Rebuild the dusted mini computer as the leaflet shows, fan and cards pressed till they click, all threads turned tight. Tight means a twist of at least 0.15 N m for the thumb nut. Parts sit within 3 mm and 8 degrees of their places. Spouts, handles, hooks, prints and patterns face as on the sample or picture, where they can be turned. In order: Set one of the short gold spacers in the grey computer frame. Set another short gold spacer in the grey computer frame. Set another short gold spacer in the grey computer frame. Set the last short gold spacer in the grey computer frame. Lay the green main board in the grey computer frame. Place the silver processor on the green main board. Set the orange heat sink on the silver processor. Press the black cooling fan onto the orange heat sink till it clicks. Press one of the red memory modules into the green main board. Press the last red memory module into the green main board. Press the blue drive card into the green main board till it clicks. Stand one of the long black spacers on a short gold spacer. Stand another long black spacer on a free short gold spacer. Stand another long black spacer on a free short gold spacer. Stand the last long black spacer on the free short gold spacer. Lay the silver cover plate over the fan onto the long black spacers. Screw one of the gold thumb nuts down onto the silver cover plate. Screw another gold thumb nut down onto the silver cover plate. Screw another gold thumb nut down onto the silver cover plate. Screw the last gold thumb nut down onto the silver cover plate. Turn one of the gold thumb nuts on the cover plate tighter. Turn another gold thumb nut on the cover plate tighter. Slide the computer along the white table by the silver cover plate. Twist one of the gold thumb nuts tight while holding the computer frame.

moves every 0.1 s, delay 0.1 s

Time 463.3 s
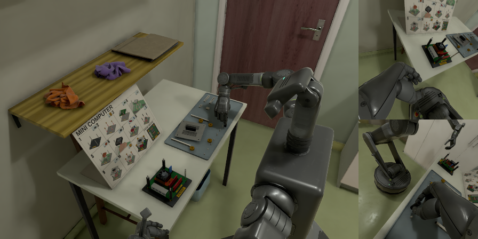C539 R563736536513599496468500405001t515536625i515560626m507544574r490540566l478539560e621667523 L485723374569563537568463436019t515471624i521436625m504436625r488435622l473433609e509665276

R500498500t501506498i501495498m500500497r500500497l501500497
R500492500t501507498i501494499
R500485499i501494499m500500497r500500497l501500497
R500483499m500500497r500500497l500500498
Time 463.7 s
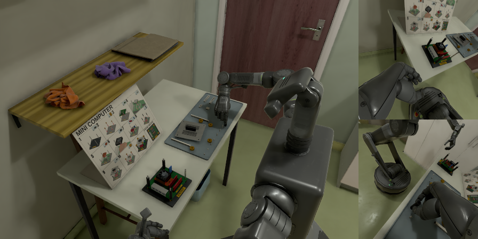C539 R563733536513599496468500405000t515537624i516560626m507544571r490540563l479539557e622666522 L485723374569563537568463436019t515471624i521436625m504436625r488435622l473433609e509665276

R500484500i501493498m500500497r500500497l500501498
R500490500
Rm500500497r500501498l500501498
hold
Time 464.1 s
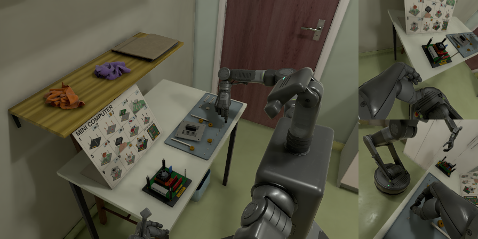C539 R563729536513599496468500405000t515537624i516560626m507544568r490540560l479540555e623665522 L485723374569563537568463436019t515471624i521436625m504436625r488435622l473433609e509665276

hold
R498492496
R495485491499499500500
R488481481499498500500
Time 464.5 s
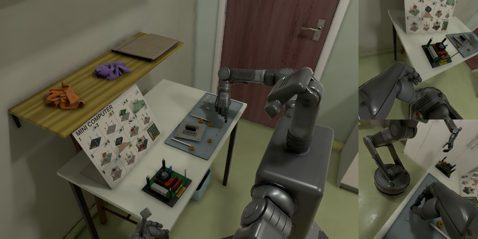C539 R562727535513599495468500405000t515537624i516560626m507544566r490541559l479540553e623665522 L485723374569563537568463436019t515471624i521436625m504436625r488435622l473433609e509665276

R482481470500497500500
R477482462500497500500e495494501
R474484458499497500500e490494502
R473486455499497500500
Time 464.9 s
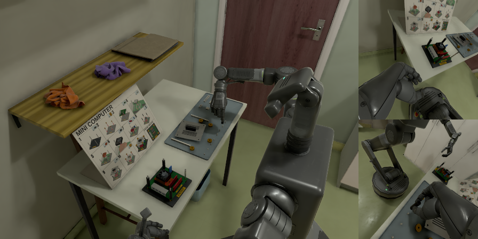C539 R554720522513599496472499404000t515537624i516560626m507544566r490541559l479540553e622663523 L485723374569563537568463436019t515471624i521436625m504436625r488435622l473433609e509665276

R473488454499496500500
R473488455499496501500
R473489455499496501500
R474490455499496500500e473497501
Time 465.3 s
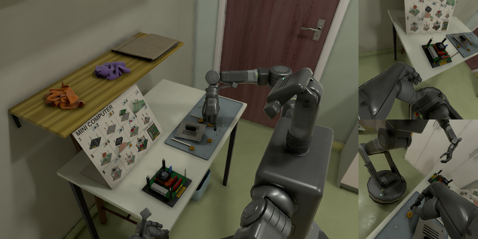C539 R541714500513599496479498402000t515537624i516560626m507544566r490541559l479540553e612662524 L485723374569563537568463436019t515471624i521436625m504436625r488435622l473433609e509665276

R473490454499497500500e470496500
R473490455499497501500e467497498
R473490454499496501500e463498496
R473490455499496500500e461497494
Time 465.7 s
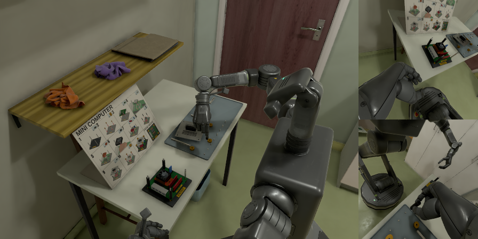C539 R529710480514599495484498401000t515537624i516560626m507544566r490541559l479540553e598661523 L485723374569563537568463436019t515471624i521436625m504436625r488435622l473433609e509665276

R473490455499497500500e460497492
R474491457499497501500e461497490
R475492457499496501500e462497488
R475494457499496501500e461498485
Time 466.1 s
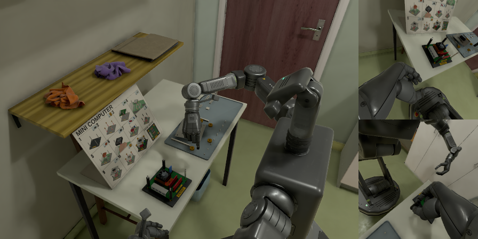C539 R518707461514599495490497401000t515537624i516560626m507544566r490541559l479540553e580659519 L485723374569562537568463436019t515471624i521436625m504436625r488435622l473433609e509665276

R476496458499497501500e462499483
R478501463499497500500e465501482
R482505469499497500500e472503484
R489511480
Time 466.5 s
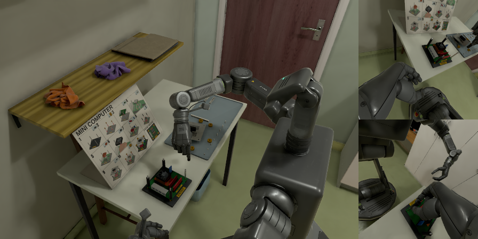C539 R508706446514599495494496400000t515537624i516560626m507544566r490541559l479540553e568659513 L485723374569562537568463436019t515471624i521436625m504436625r488435622l473433609e509665276

R495514491
R499512497
R501508500
R501504500500500501500
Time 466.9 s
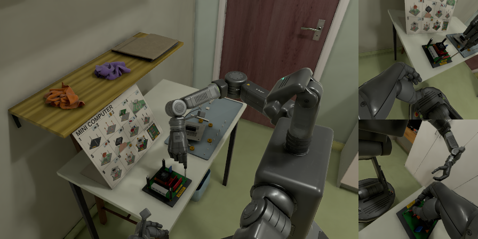C539 R506712442514599495495495400000t515537624i516560626m507544566r490541559l479540553e562662509 L485723374569562537568463436019t515471624i521436625m504436625r488435622l473433609e509665276

hold
hold
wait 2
R502499501
R503499502
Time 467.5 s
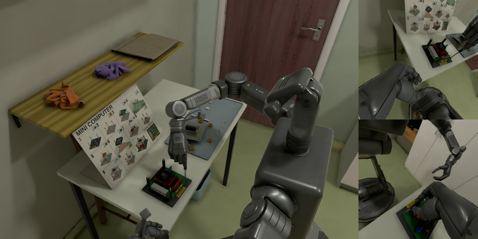C539 R506713442514599495495495400000t515537624i516560626m507544566r490541559l479540553e562663509 L485723374569562537568463436019t515471624i521436625m504436625r488435622l473433609e509665276

hold
hold
hold
R501502500
R501505500
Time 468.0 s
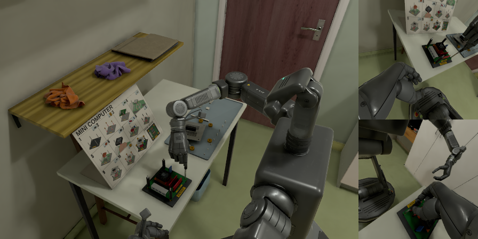C539 R506713442514599495495495400000t515537624i516560626m507544566r490541559l479540553e563663510 L485723374569562537568463436019t515471624i521436625m504436625r488435622l473433609e509665276

R501506500
R501505501
R501503501
hold
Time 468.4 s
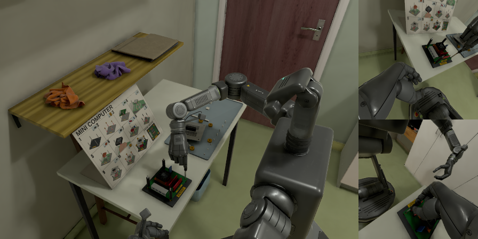C539 R506715442514599495495495400000t515537624i516560626m507544566r490541559l479540553e563664509 L485723374569562537568463436019t515471624i521436625m504436625r488435622l473433609e509665276

R501500500500500501500
hold
hold
R501504501
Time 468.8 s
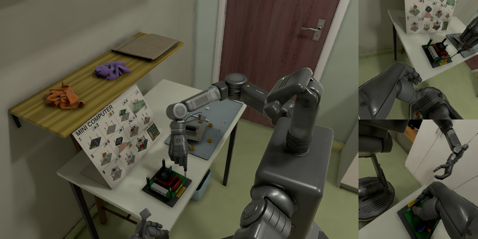C539 R506716442513599495495495400000t515537624i516560626m507544566r490541559l479540553e563664510 L485723374569562537568463436019t515471624i521436625m504436625r488435622l473433609e509665276

R501511501
R501519500e498507498
R501523500t502505499r499501500e498509498
R501522500e499510498
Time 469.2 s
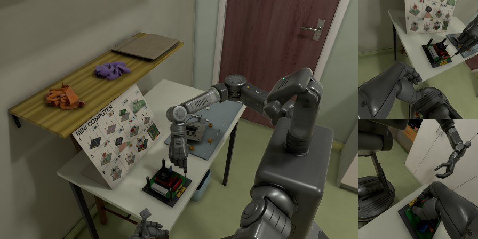C539 R506721442513599495495495400000t515537624i516560626m507544566r490541559l479540553e563666509 L485723374569562537568463436019t515471624i521436625m504436625r488435622l473433609e509665276

R501520501500500500500
R501514501
R502510500t500505499i500496499
Rt500502500i500498500
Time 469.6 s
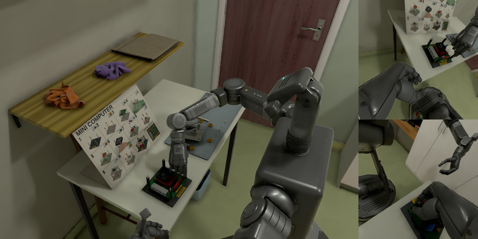C539 R506729442513599495495495400000t516536625i516559626m507544566r490542559l478540553e562671508 L485723374569562537568463436019t515471624i521436625m504436625r488435622l473433609e509665276

Rt500499500i500501500
R501499501t500498500i500501500
Rt500498500i500502500
Rt501497500i500502500
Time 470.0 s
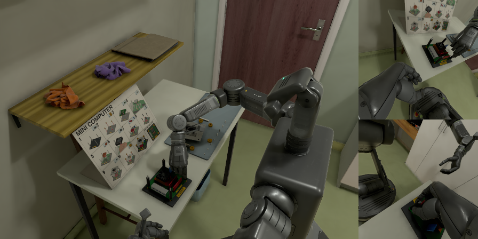C539 R506730442513599495495495400003t516534625i516561626m507544566r490542559l478540553e562671508 L485723374569562537568463436019t515471624i521436625m504436625r488435622l473433609e509665276

Rt501494500i500505500m500500501r500500501l500500501
Rt500496499i500502499m500501503r500500502l500500502
Rm500501504r500501503l500500503
Ri499500500m499501504r500501503l500500503
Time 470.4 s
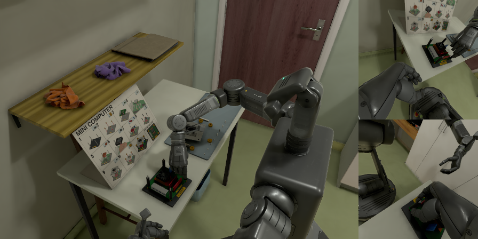C539 R506731442513599495495495400009t516530625i516564626m507544567r490542560l478540554e562671508 L485723374569562537568463436019t515471624i521436625m504436625r488435622l473433609e509665276

Rt499500500r500500502
Rm500500502r500500502l500500502
Rm500500502
Rr500499501
Rm500500501r500499501l501499501
R501498500m500499501
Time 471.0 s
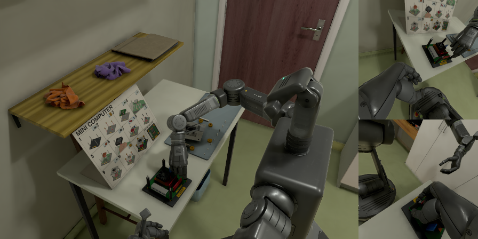C539 R506731442513599495495495400010t515529624i515564626m506545573r490541565l478540558e562671508 L485723374569562537568463436019t515471624i521436625m504436625r488435622l473433609e509665276

R501492500r500499501
R501484500m500499501l501499501
R501477501r500499501
R501474500m500500501
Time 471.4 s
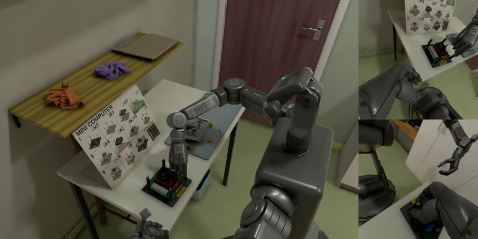C539 R506726442513599495495495400009t515529624i515564626m506544574r490541566l479539560e563670509 L485723374569562537568463436019t515471624i521436625m504436625r488435622l473433609e509665276

R501477500e499486501
R502483500
R501491501
hold
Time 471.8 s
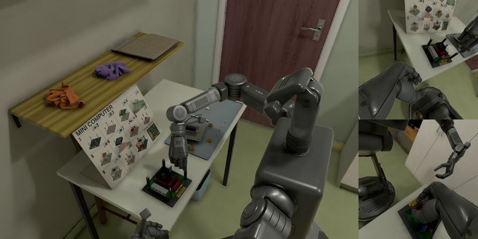C539 R506718442513599495495496400009t515529624i515564626m506544574r490540566l479539560e563665509 L485723374569562537568463436019t515471624i521436625m504436625r488435622l473433609e509665276

hold
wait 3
Rt500496501i500506501m500500504
Rt499483502i499519502m499504521
Rt500469501i505532501m498526543
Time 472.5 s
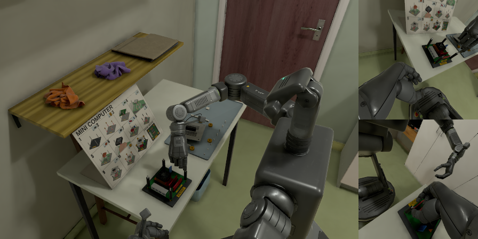C539 R506718442513599495495495400013t515527625i515568626m506543577r490540566l479539560e563665509 L485723374569562537568463436019t515471624i521436625m504436625r488435622l473433609e509665276

Rt500465498i505532498m498553544
Rt501475496i508522496m500557526
Rt500487497m502534506
Rm502516500
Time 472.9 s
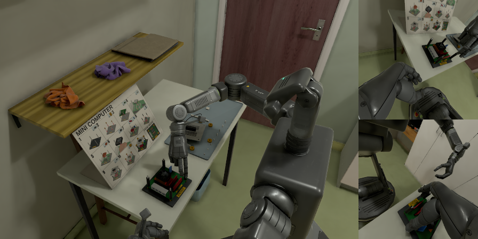C539 R506718442513599495495495400094t515490624i521602625m505598626r490540566l479539560e563665509 L485723374569562537568463436019t515471624i521436625m504436625r488435622l473433609e509665276

hold
R501498501t500505501i501499500m501495500
R502492505t500511501i501493500m500488500
R503486512500501501500t500513501i501491500m500488500
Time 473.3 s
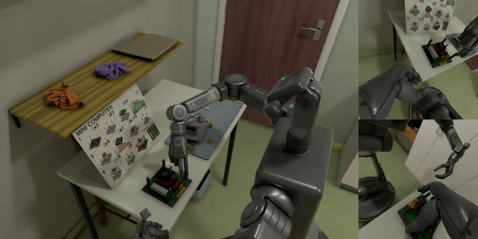C539 R506717443513599495495495400090t515494624i523599626m506599625r490540566l479539560e563664510 L485723374569562537568463436019t515471624i521436625m504436625r488435622l473433609e509665276

R504487526501502501500t500513500i500493499m500488500
R506492539501503501500t500512500i500492499m500488500
R507496549501505502500t500512500i500490500m500488500e527496515
R508501554501505503500t500513500i500489500m500488500e530497515
